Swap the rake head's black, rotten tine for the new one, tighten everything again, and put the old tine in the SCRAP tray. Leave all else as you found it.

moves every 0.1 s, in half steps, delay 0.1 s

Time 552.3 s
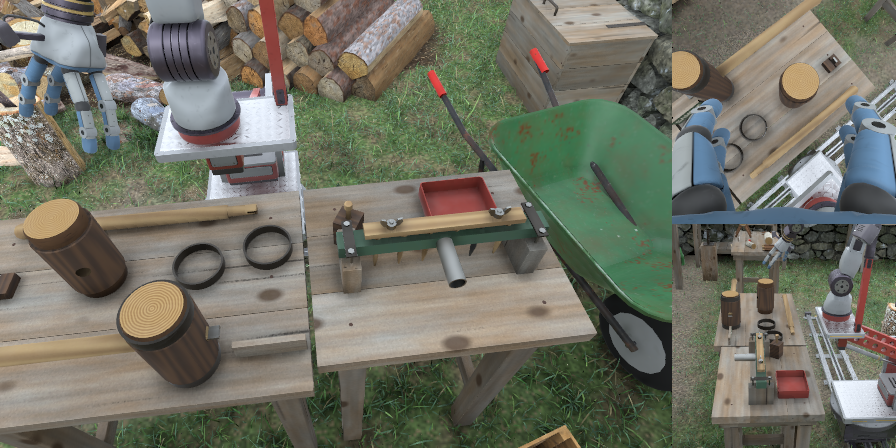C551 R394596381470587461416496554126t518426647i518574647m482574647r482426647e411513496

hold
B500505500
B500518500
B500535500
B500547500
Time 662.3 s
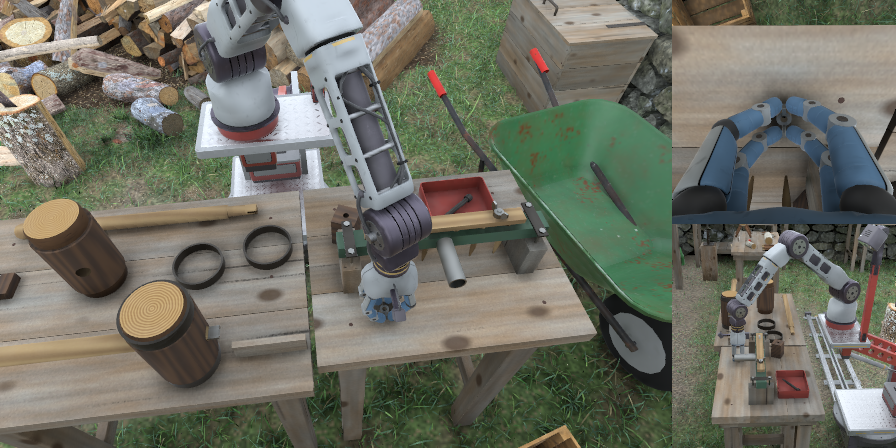C551 R516680345500600500401500488002t518492647i518510647m482508647r482491647e480551403

Rt500507496i500489494m500489494r500511494
Rt500513493i500480489m500480489r500520489
Rt500517491i500476486m500476486r500524486
Ri500477487r500523487
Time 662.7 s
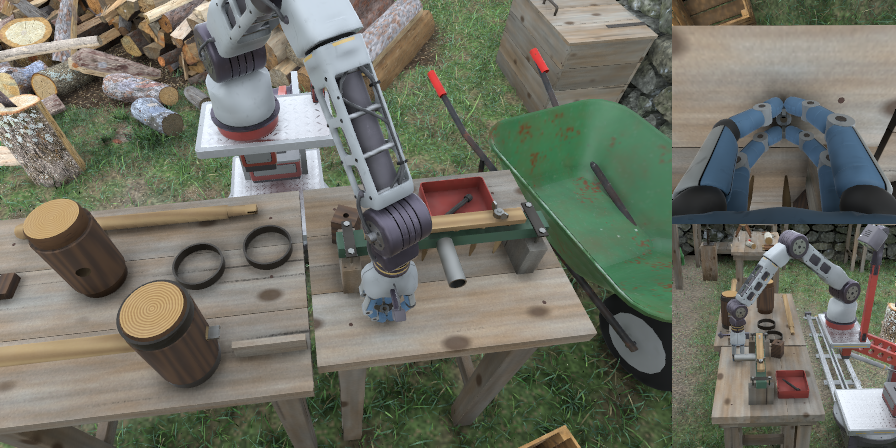C551 R516680345500600500401500488000t518493646i518508646m482507646r482492646e480551403

R500498500r500523488
R500484500i500477488
R500464500
R500436500
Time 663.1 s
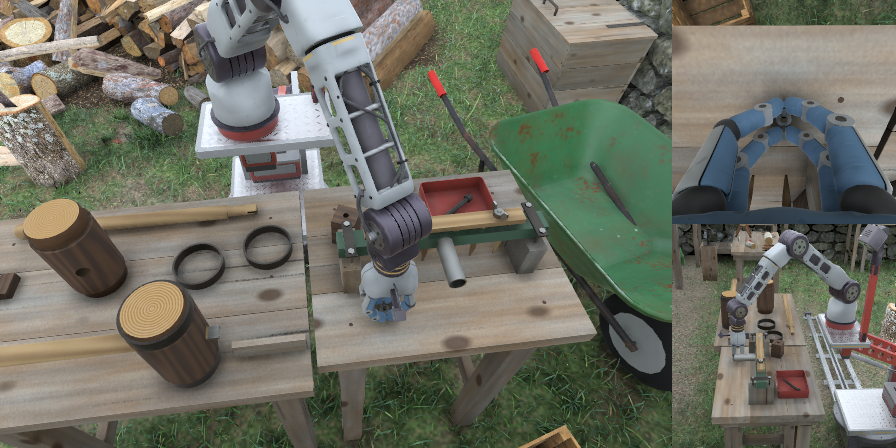C551 R516678345500600500401500488000t518493646i518508646m482507646r482492646e479549405

R500414500
R500394500
R500388500
R500384502
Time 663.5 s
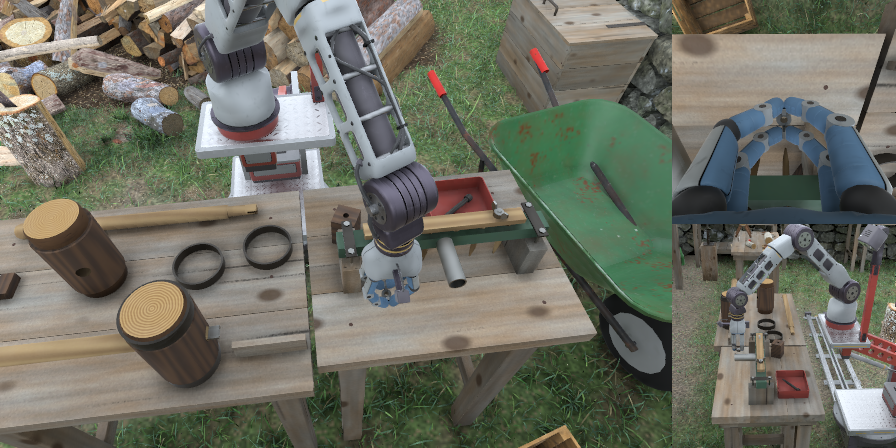C551 R516660345500600500401500488000t518493646i518508646m482507646r482492646e475540412

R499386506500492500500
R498394524500468500500
R499410544500438502500
R501442563502414502500
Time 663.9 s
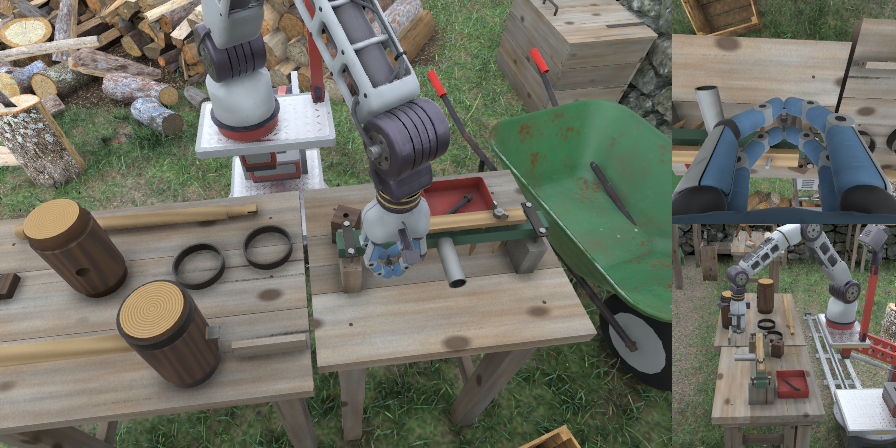C551 R516637348500600500403500474000t518493646i518508646m482507646r482492646e470530422

R500472571502402500500
R499494575502396500500
R499502575500398500500
R501506563500412500500
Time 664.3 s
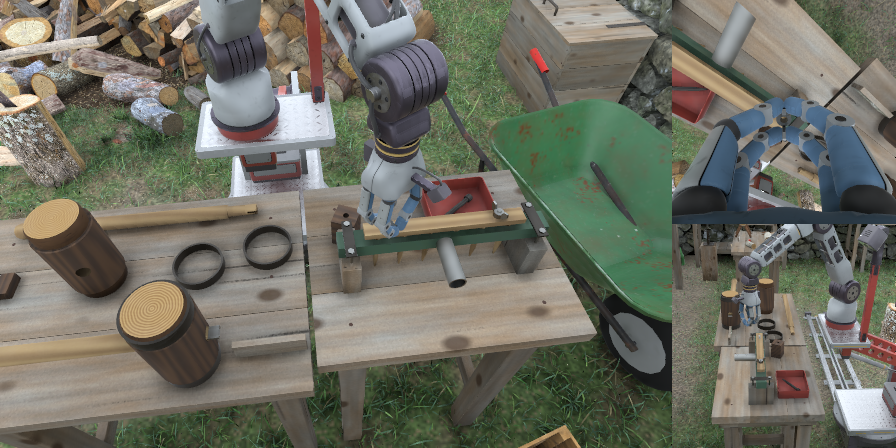C551 R516631363500600500442500418000t518493646i518508646m482507646r482492646e466524433

R499504548502434500500
R500502526502462500500
hold
hold
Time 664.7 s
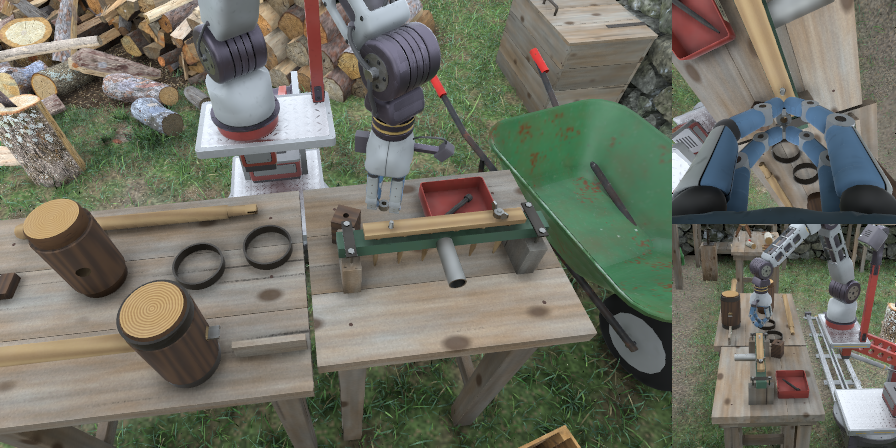C551 R516632371500600500479500402000t518493646i518508646m482507646r482492646e465522437

hold
R513520496
R523538493
R523548493
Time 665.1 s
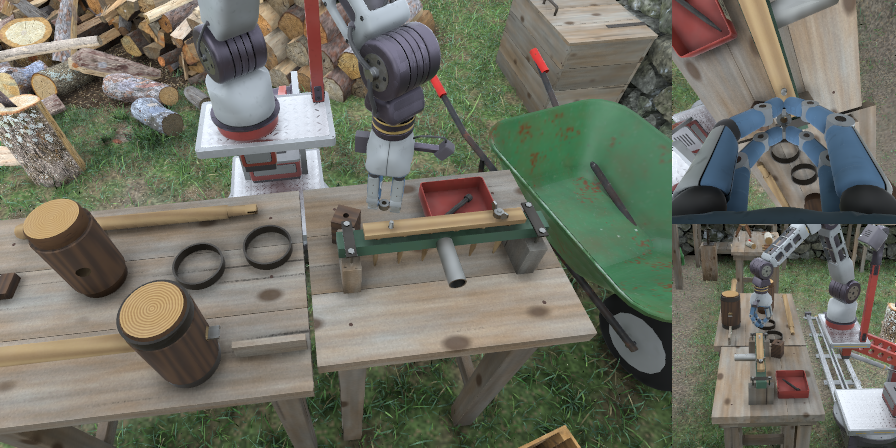C551 R517635371500600500479500402000t518493646i518508646m482507646r482492646e468523434

R512538498
R504530499
R500520500
hold
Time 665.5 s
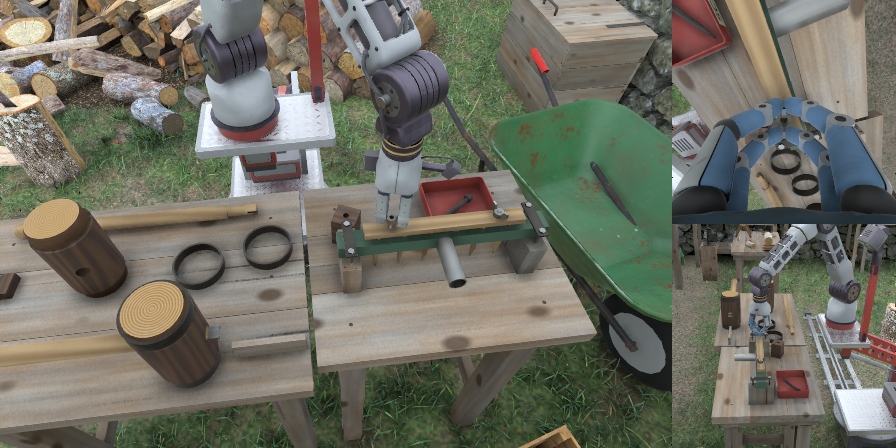C551 R519642370500600500479500402000t518493646i518508646m482507646r482492646e470526432

hold
R500500500
hold
R500502500t500519489i500473484m500472483r500527484
R500508500t500527482i500462473m500461471r500538473
R500512500500504500500t500528481i500460471m500460469r500539471
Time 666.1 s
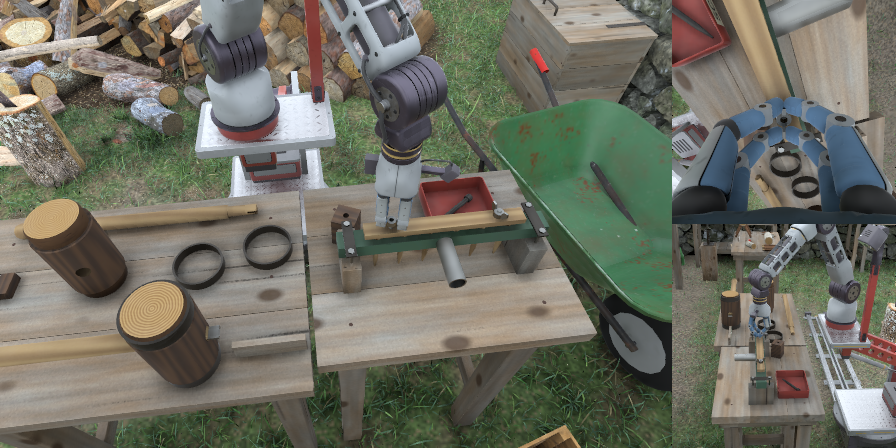C551 R519643370500600500479500402000t518494646i518508646m482506646r482493646e471526431

R500510500500532500500t500528481i500460470r500539471
R498504500500562500500
R498504500500580500500
R498504500500584500500
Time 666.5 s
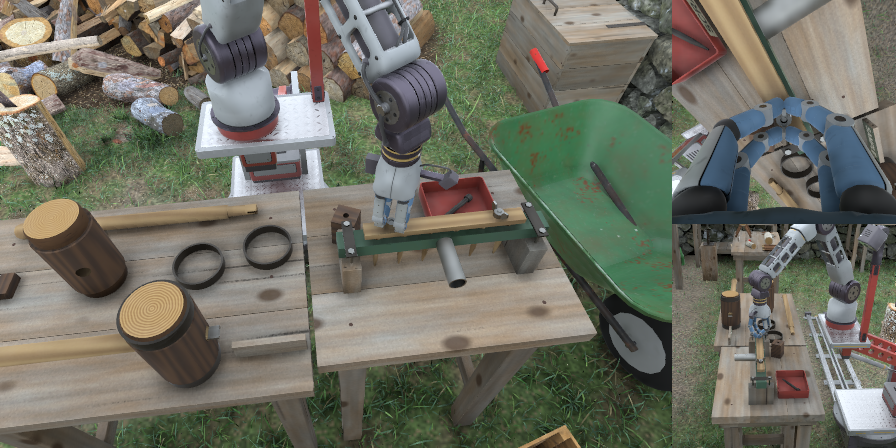C551 R520644370500600500453500412000t518494645i518507646m482506646r482493645e471526431

R500504500500584500500
R500504500500578500500
R500504500500550500500
R500504500500522500500
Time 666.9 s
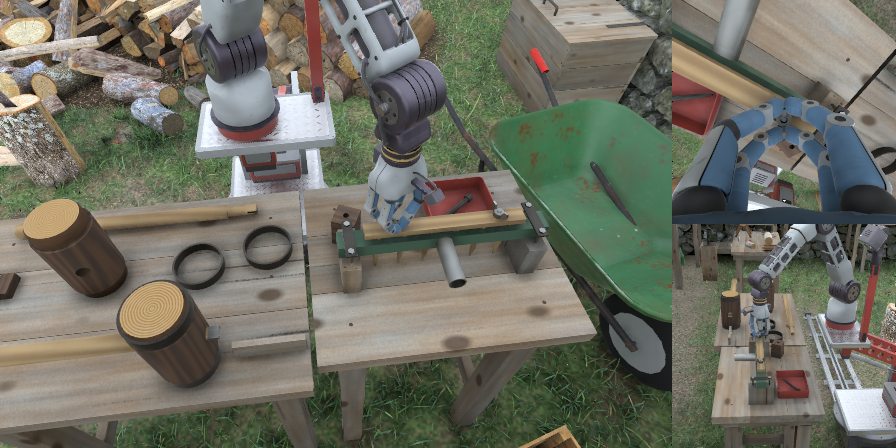C551 R519644370500600500414500450000t518494645i518507646m482506646r482493645e471526431

hold
hold
Rt500511493i500478487m500478487r500522487
Rt500487498i500508500m500507499r500493499
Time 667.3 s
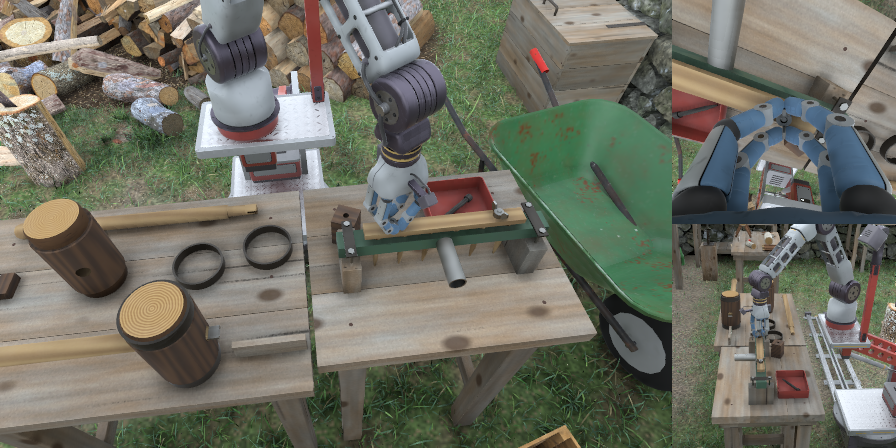C551 R519644370500600500412500453000t518494645i518507646m482506646r482493645e471526431

Rt500490496i500515504
Rt500490496i500518505m500508499r500492499
Rt500484500i500518505m500509500r500492499
Rt500488503i500519502m500512501r500488501
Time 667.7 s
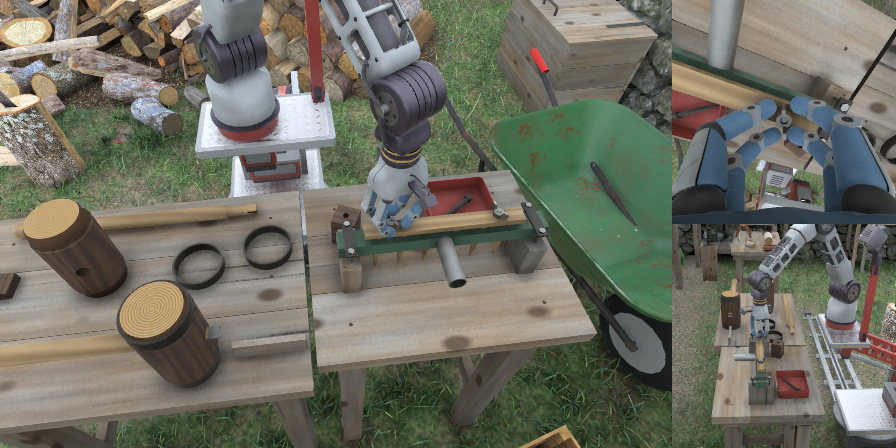C551 R520645370500600500411500453022t518483641i518521649m482513645r482486644e471526431

Rt500492505i500519502m500514502r500487502
Ri500519501r500490503
Rt500500502i500519499
Ri500519498
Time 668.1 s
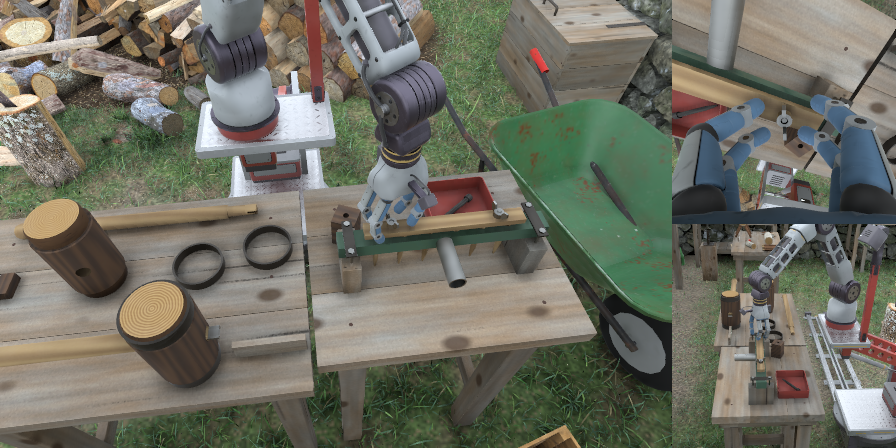C551 R519645370500600500411500453054t518473646i518542652m482526646r482474646e471526431

Ri500519497
Ri500515497
R500498502500498500500i500512498
R499480504500492500500i500509498
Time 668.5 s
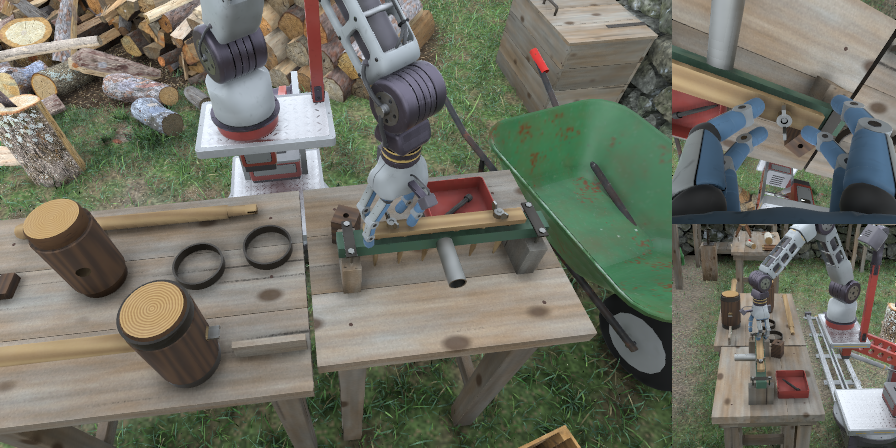C551 R519645370500600500412500453074t518472646i518563649m482528646r482473647e471526431

R499462510500480500500i500507499
R497466522500454500500i500506499
R497482536500428500500i500505499
R496494542502412500500
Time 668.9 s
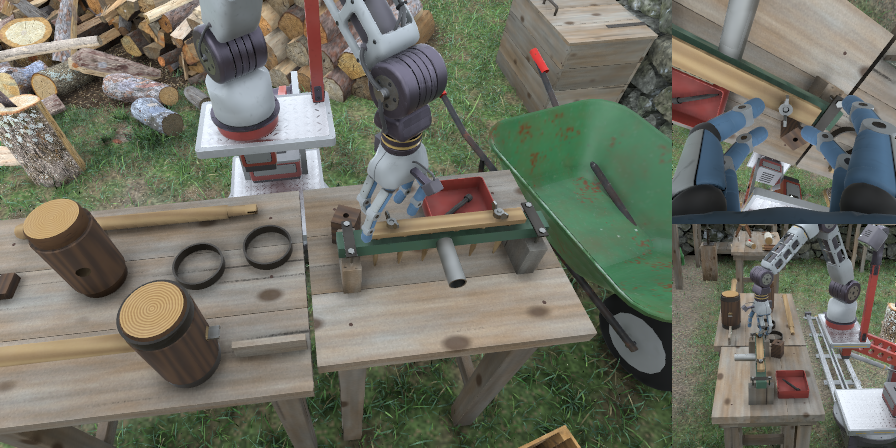C551 R519639373500600500424500435084t518472646i518572647m482528646r482473647e468523436

R493498544502410500500
R494500542500410500500
R496498542500412500500
R497500536500424500500
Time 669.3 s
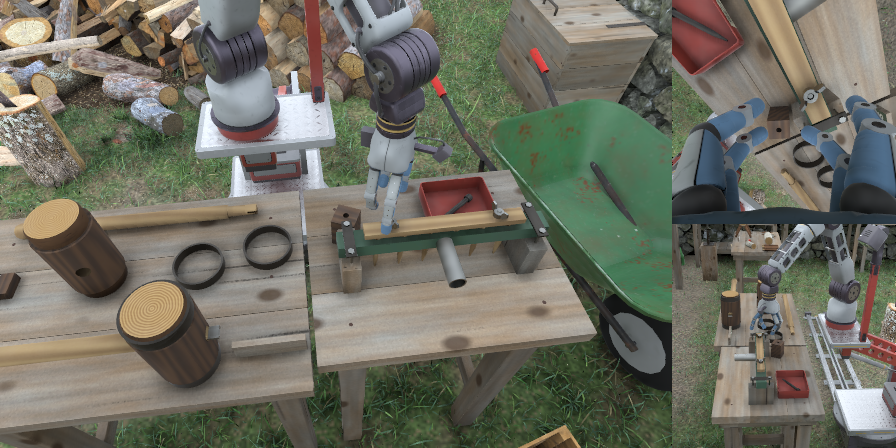C551 R518638382500600500478500402085t518472646i518574647m482528646r482473647e466520441

R498500528500440500500
R498500516500466500500
R499500506
hold
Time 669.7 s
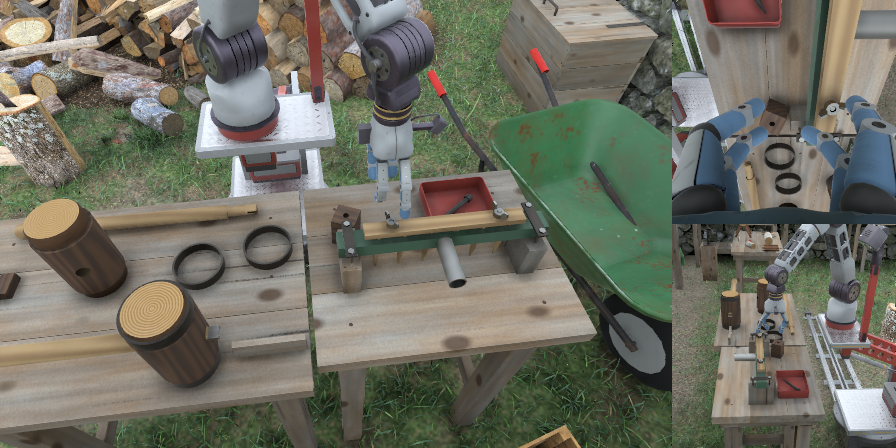C551 R517638387500600500513500401085t518472646i518574647m482528646r482473647e465519444

R500500500500500500500
R500504500
R499526506
R497546510
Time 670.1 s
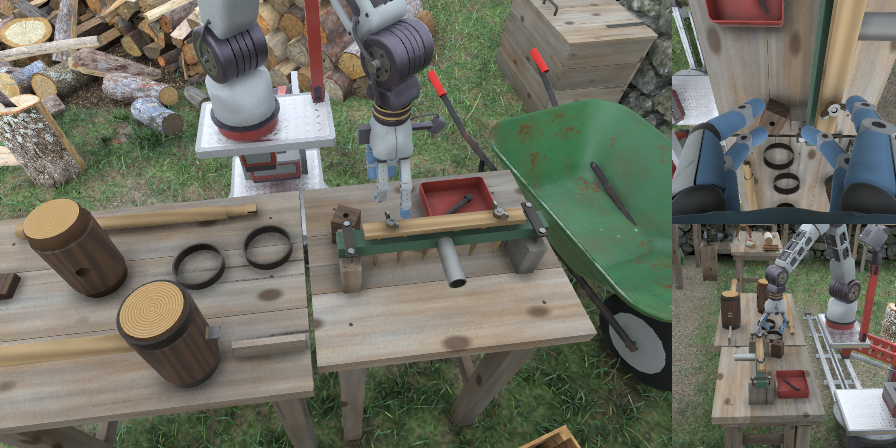C551 R517640387500600500513500401085t518472646i518574647m482528646r482473647e466519443

R487538492
R474516472
R459502478500500500500
R447500504
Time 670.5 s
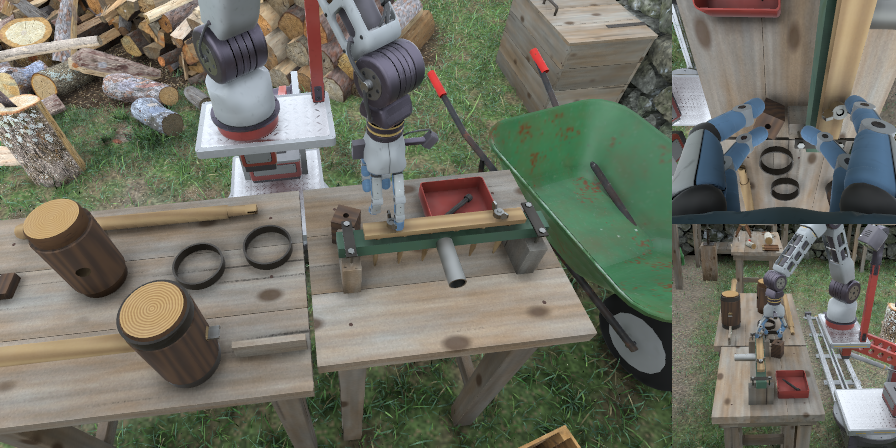C551 R513645384500600500514500401086t518472646i518574646m482528646r482473647e466521440

R453500531i500501500
R473500546
R507502546
R535502534
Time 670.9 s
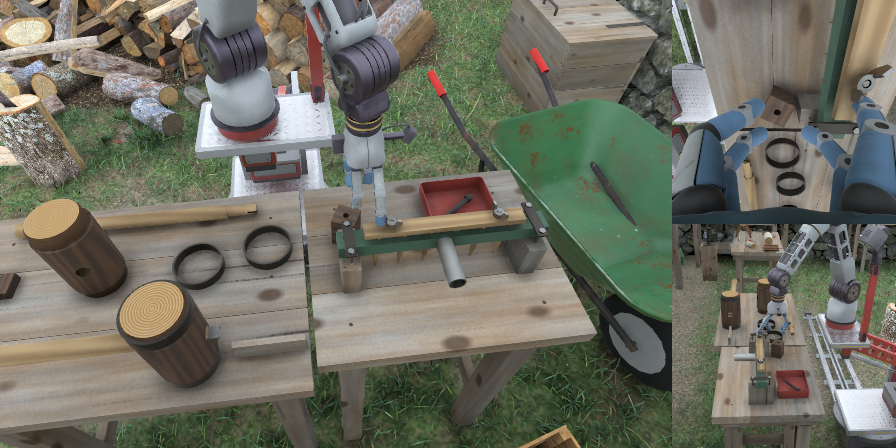C551 R507645391500600500513500401091t518472646i518579645m482528646r482473647e462518445

R553500508
R553500482
R534500459i500500499
R509500451i500503499
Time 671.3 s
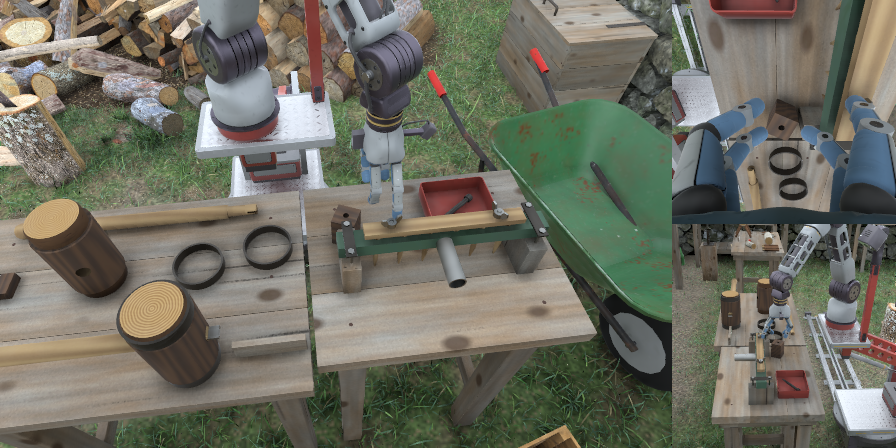C551 R517645390500600500513500401083t518472646i518571648m482528646r482473647e467520442

R476500460
R455500477
R444500508500500500500
R451502531i500500499
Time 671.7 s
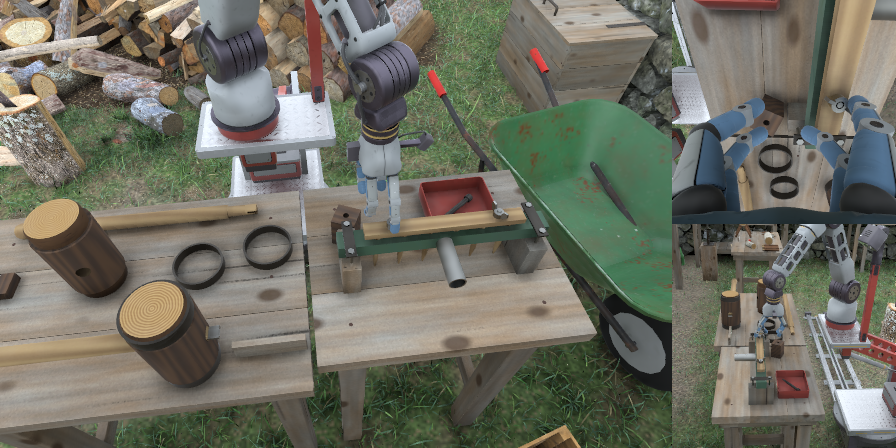C551 R510645385500600500514500401090t518472646i518578645m482528646r482473647e464520441

R477502547i500497501
R507502548
R536500530
R551500508
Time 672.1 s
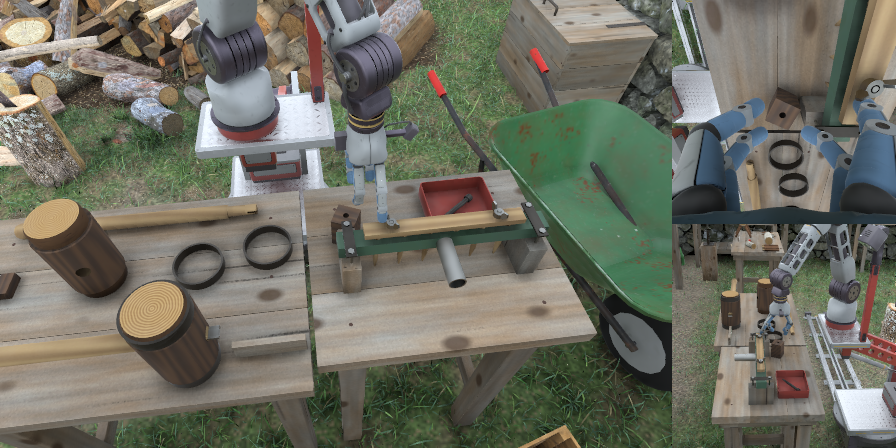C551 R510645393500600500513500401090t518472646i518579645m482528646r482473647e463518445

R550500479i500498501
R536500459
R505500450
R478500458
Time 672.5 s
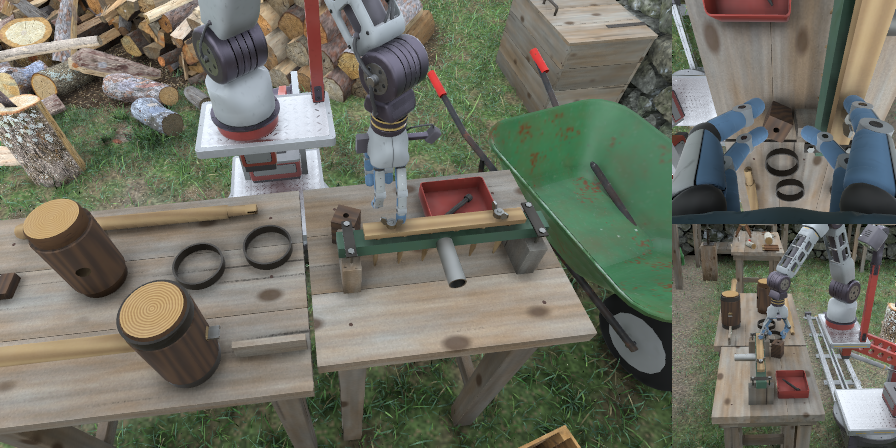C551 R517645387500600500514500401083t518472646i518572648m482528646r482473647e468521441

R452500481
R444502508i500503499
R455502534
R477502547
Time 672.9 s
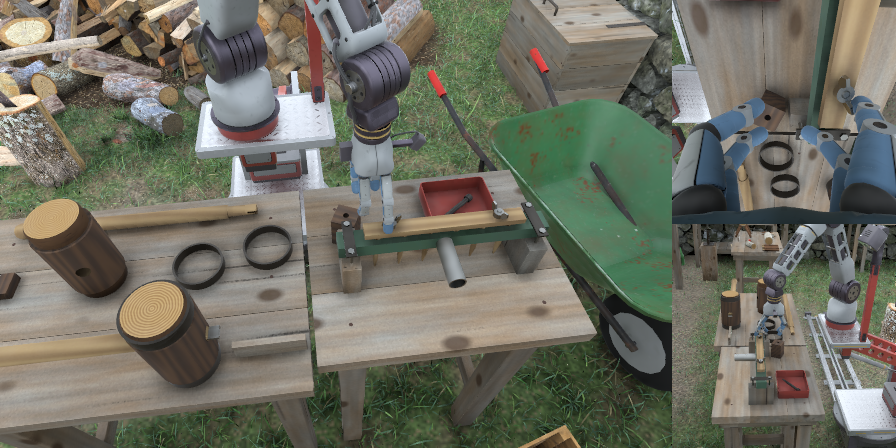C551 R508646387500600500514500401091t518472646i518579645m482528646r482473647e463519442

R509500546
R535500534
R554502506
R552500479i500498501
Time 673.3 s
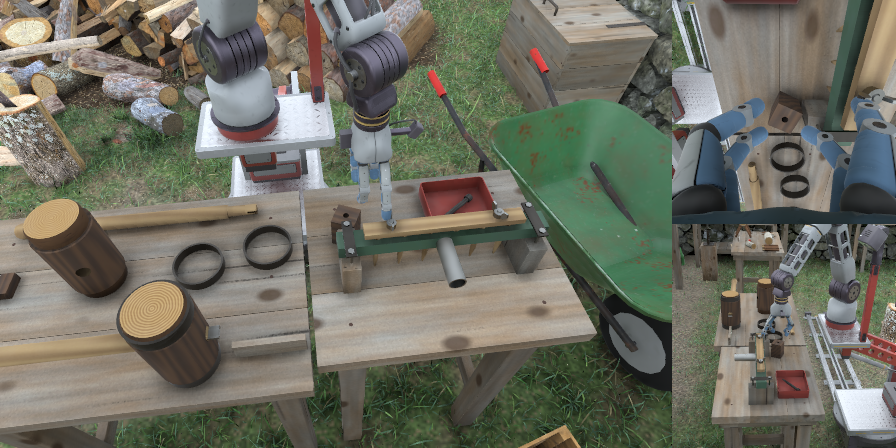C551 R513646393500600500513500401087t518472646i518576646m482528646r482473647e464519445

R533502458
R505500452
R474500460
R453500479
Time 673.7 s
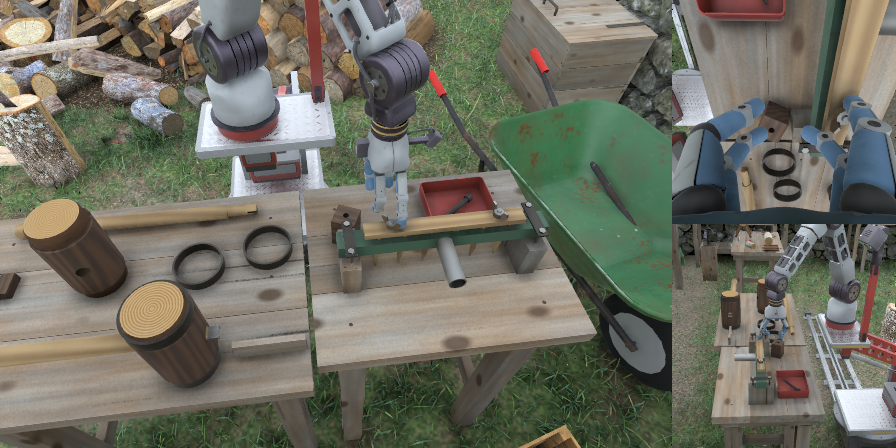C551 R515646385500600500514500401083t518472646i518572648m482528646r482473647e467521440

R446500510i500503499
R453502533
R479502547
R507502548
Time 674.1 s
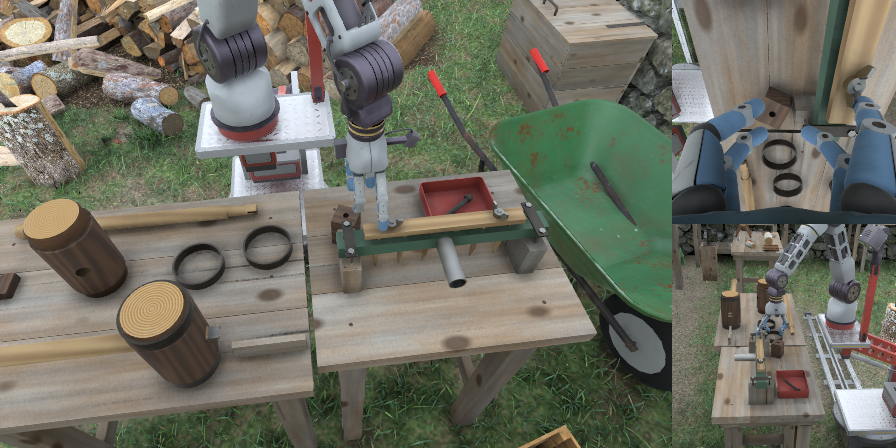C551 R507646389500600500514500401091t518472646i518580645m482528646r482473647e462518443

R529500533
R538500514i500497501
R533502499
R523498495500496500500
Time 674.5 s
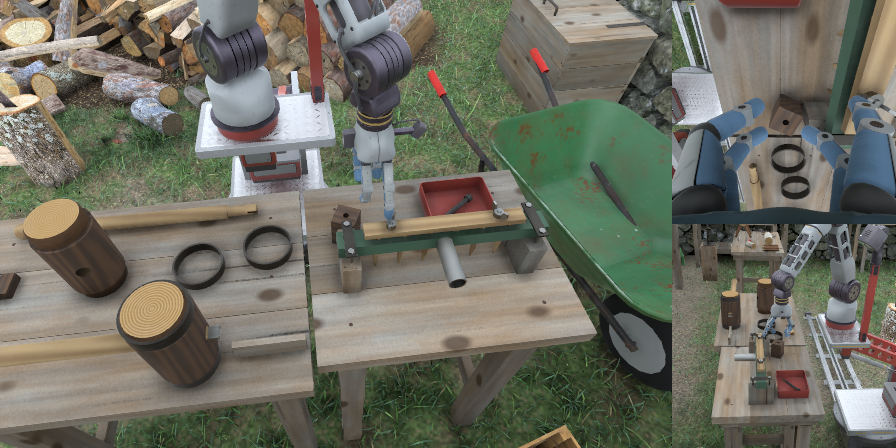C551 R513646393500600500513500401087t518472646i518575647m482528646r482473647e465519445

R511480492500486500500
R509460483500476500500i500502499
R512460447500470500500i500502499
R520474410500470500500
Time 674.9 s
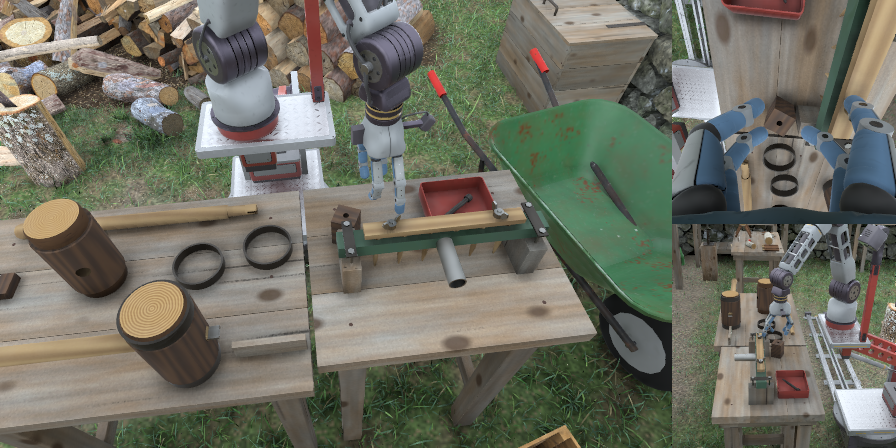C551 R515640389500600500527500404086t518472646i518574647m482528646r482473647e464519444

R522492394502470500500
R521504402500468500500
R513522437500468500500
R504532476498472500500
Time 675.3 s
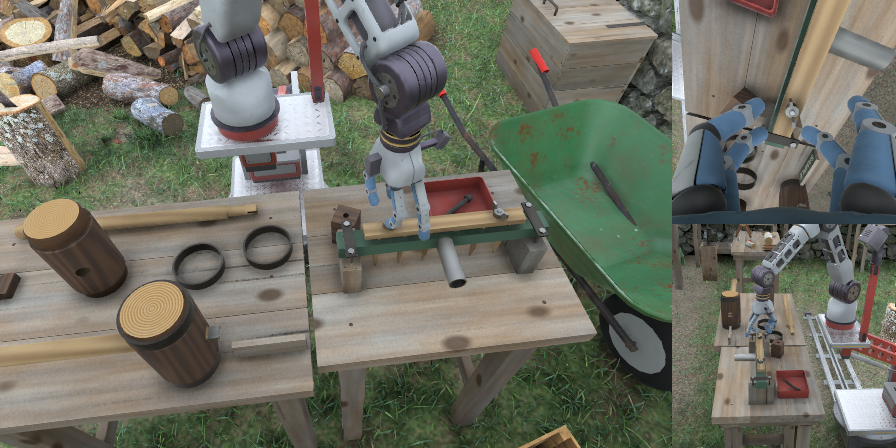C551 R519641370500600501547501412087t518472646i518576646m482528646r482473647e470525432

R500524498498482500500
R500512502
hold
hold
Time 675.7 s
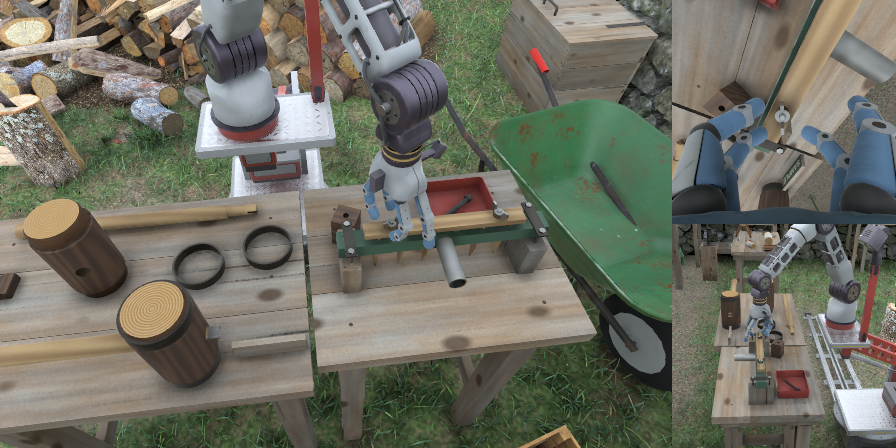C551 R519644370500600500554500416087t518472646i518576646m482528646r482473647e471526431

hold
R500500500500498500500
hold
hold
Rt500509500i500498499m500490500r500509500
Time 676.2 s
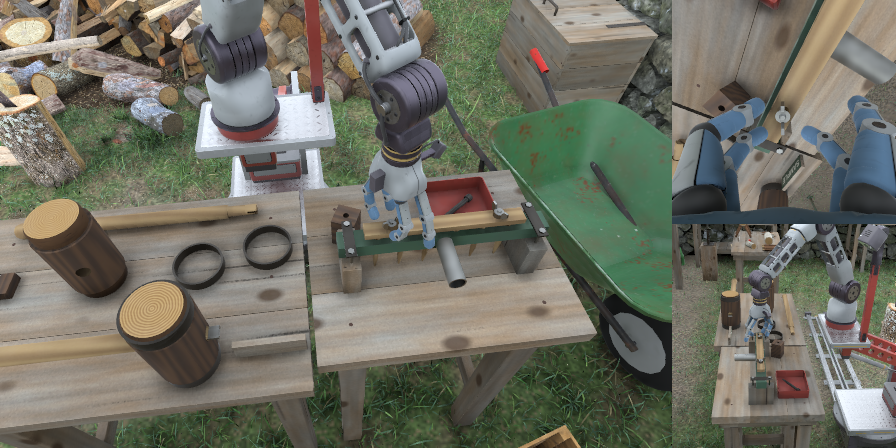C551 R519644370500600500555500416087t518472646i518576646m482528646r482473647e471526431

Rt500513500i500494501r500510500
Ri500481505m500490500r500511500
Ri500481505m500493500r500507500
Ri500481504
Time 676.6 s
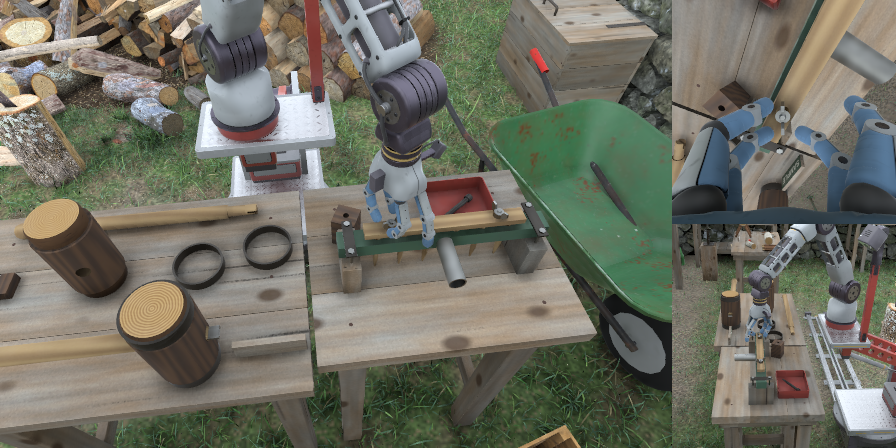C551 R519644370500600500555500416065t518484647i518565649m482518647r482482647e471526431

Ri500481502
Ri500481501
Ri500481500
Ri500481499
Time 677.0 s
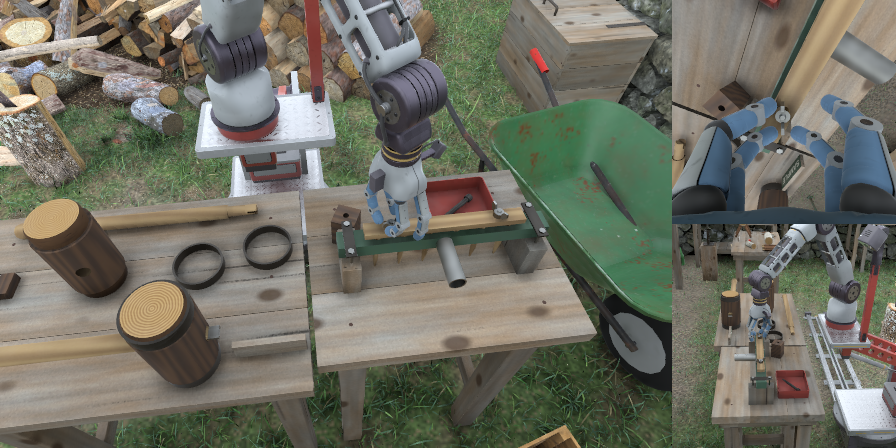C551 R519644370500600500555500416041t518485646i518542652m482515647r482485647e471526431

Ri500481498
Ri500482497
Ri500485496
Rt500501500i500489497m500498500r500502500
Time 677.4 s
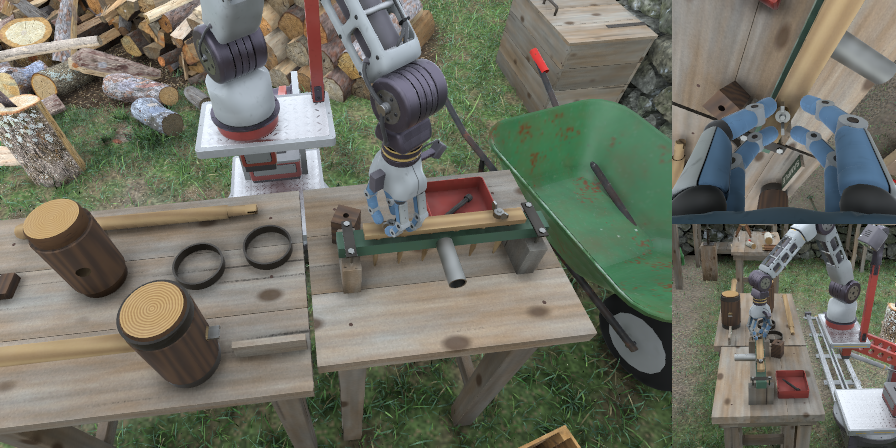C551 R519644370500600500555500416019t518485646i518521649m482515647r482485647e471526431

R500504500t500505500i500491498m500495500r500505500
R500508502i500493499m500495500r500505500
Rt500505500i500494500m500495500r500506500
Rt500505500i500494500m500495500r500506500
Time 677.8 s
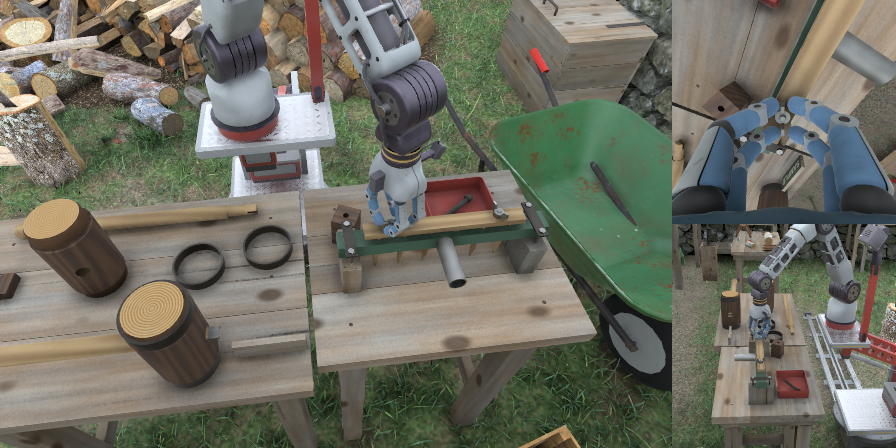C551 R519645370500600500555500416004t518490647i518510647m482511647r482489647e471526431

Rt500505500i500495500m500495500r500506500
Rt500501500i500497499m500499500r500503499
Rt500511494i500481490m500483491r500519490
Rt500523486i500466477m500468479r500534478
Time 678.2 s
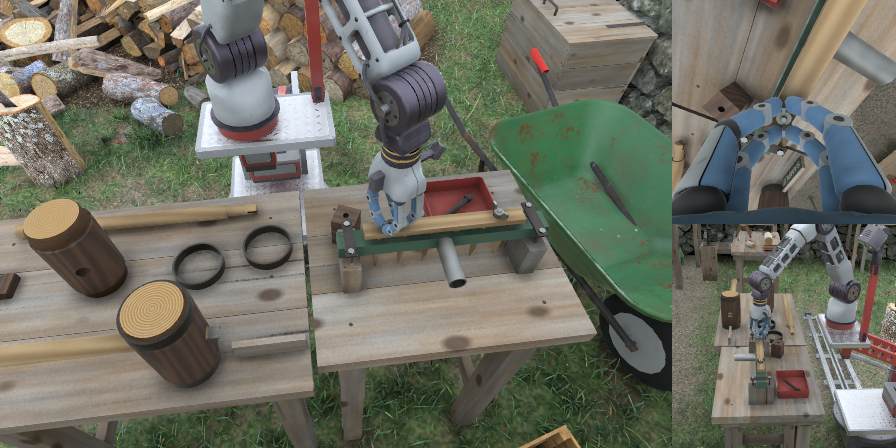C551 R519645370500600500555500416001t518492647i518509648m482508647r482491648e471526431

Rt500530479i500457466m500459468r500542467
Rt500529480i500458467m500461469
Ri500459468m500461470
Rt500528481r500540469
R500498500500522500500
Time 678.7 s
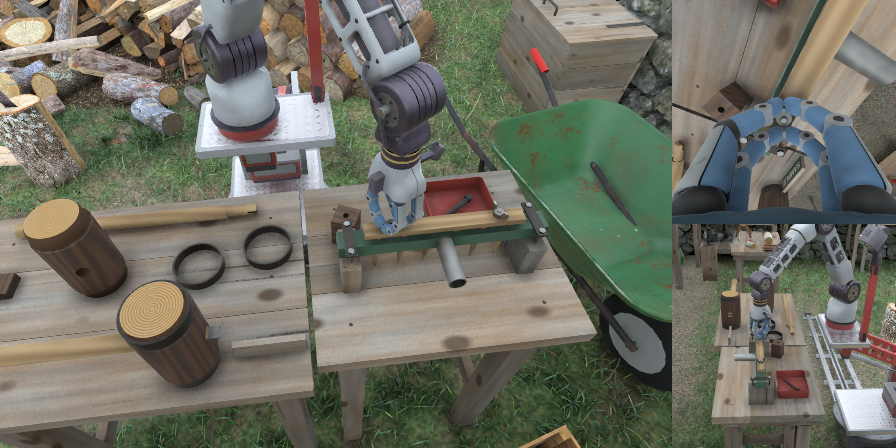C551 R519645370500600500555500416000t518494646i518507646m482506646r482493646e471526431

R500498500500564500500
R500498500500596500500
R500498500500608500500
R500498500500606500500
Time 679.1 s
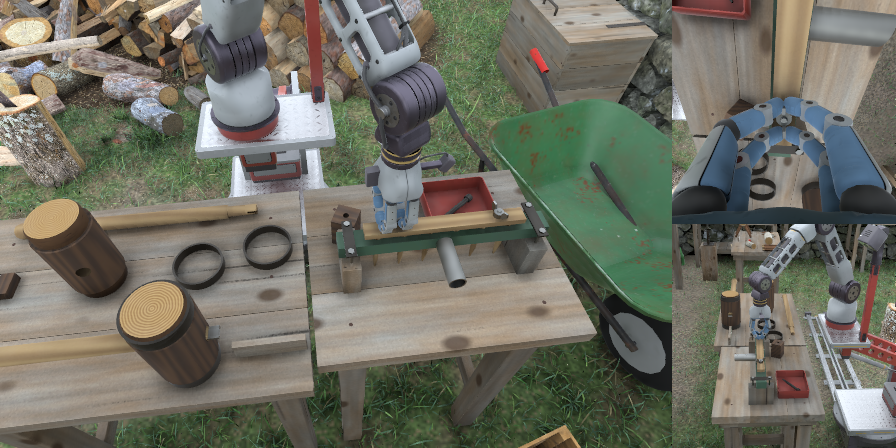C551 R519645370500600500501500400000t518494646i518507646m482506646r482493646e471527431

R500498500500602500500
R500498500498594500500
R500498500498586500500
R500498500500574500500i500462471r500537472
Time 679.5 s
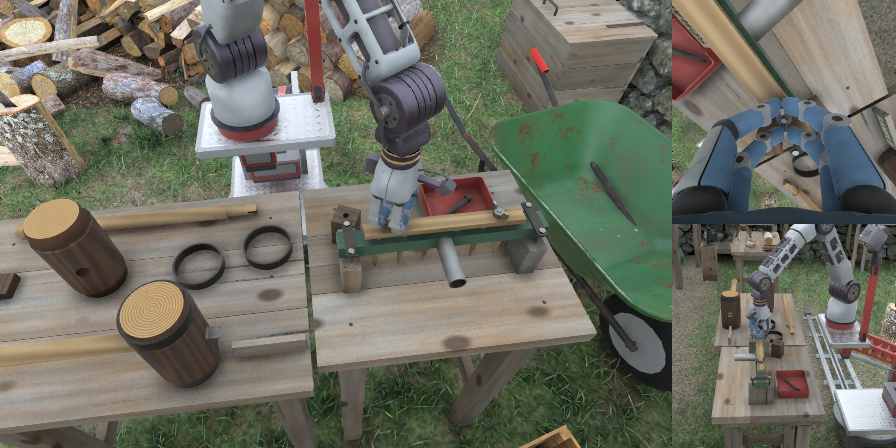C551 R519645370500600500440500420000t518491646i518504646m482509646r482496645e471526431

R500498500500564500500
R500498500500546500500t501531480i500464472r500535473
R500498500500524500500
Ri500465473m500457469r500533475
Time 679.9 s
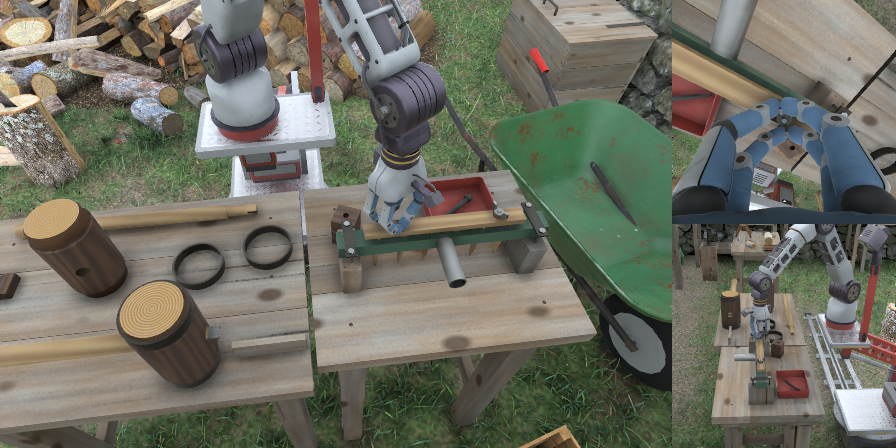C551 R519645370500600500419500442000t517490646i518503645m482510646r482497645e471526431

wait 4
R500496502
hold
Rt502532479m500456468
hold
hold
R500496500500500500500t501518491i500480488m500475487r500518489
R500496500500494500500t499500500i500499500m500499500r500501500
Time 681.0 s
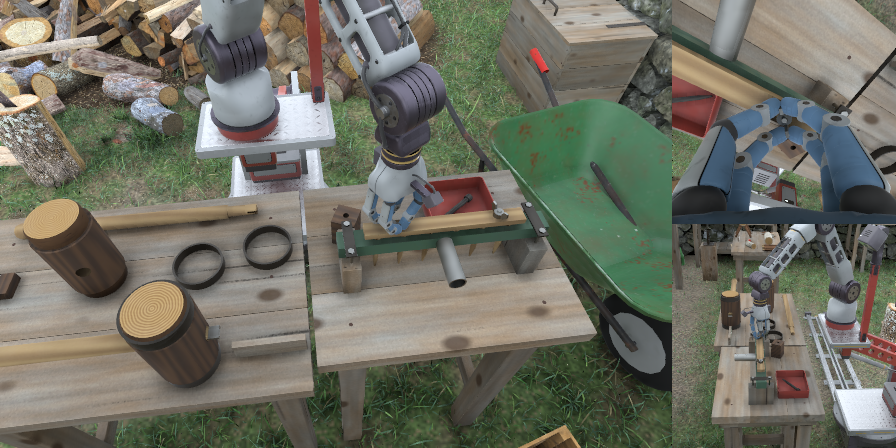C551 R519645370500600500419500442000t518490646i518503645m482510646r482497645e471526431

R500496500500490500500t500499500i500501500m500501500r500499500
R500492500500490500500t500499500
R500484502500494500500t500499500
R500472502i500499499m500501500r500501499
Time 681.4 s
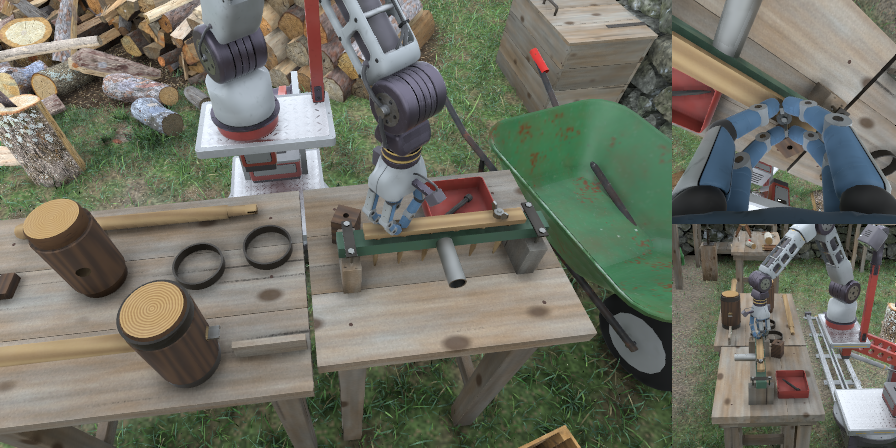C551 R519644370500600500423500436002t517488647i518507647m482512647r482494646e471526431

R500456500t500495500i500503499m500505500r500496499
R500444502498500500500t501492500i500512500m500508500r500488500
R493426509491500493500t501489500i500515501m500510500r500484501
R483416522482500485500t501489500i500516501m500511500r500484501
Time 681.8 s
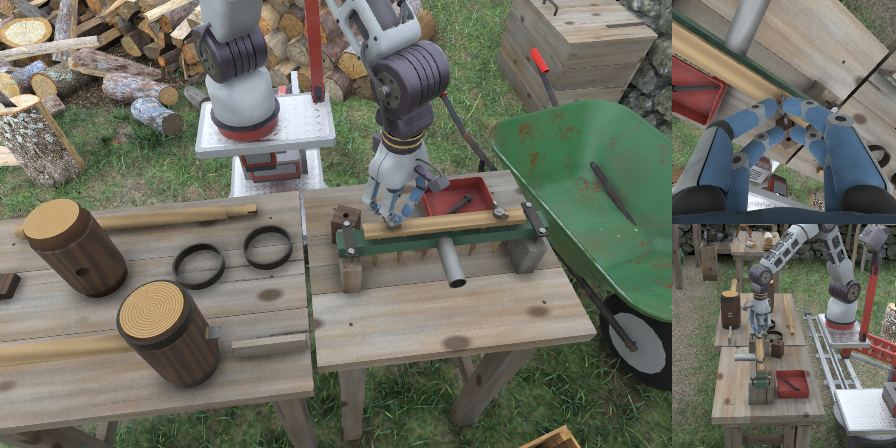C551 R519635371500600499424500436013t518483647i518512646m482517647r482488645e466522437

R470418536469502475500t500489500i500514501m500512500r500486501
R465430545460502468500t500489500i500513500m500512500r500487500
R462440551457502465500t500488500i500513500m500512500r500487500
R463448547457502465500t500488500i500513500m500512500r500487500
